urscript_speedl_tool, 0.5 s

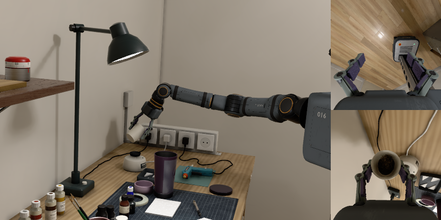R -100 467 1902, -48 88 5, 76 45 -46, 62. L 497 377 945, 0 100 0, -50 0 87, 106. Camera 612, 1 19 98, 100 -6 0

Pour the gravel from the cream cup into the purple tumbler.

speedl(in_tool([-0.144, 0.037, -0.109, -0.14, -0.13, -0.66]), a=5) # right
rq_move(117) # right
speedl(in_tool([0.000, 0.000, 0.000, 0.00, 0.00, 0.00]), a=5) # left
rq_move(0) # left
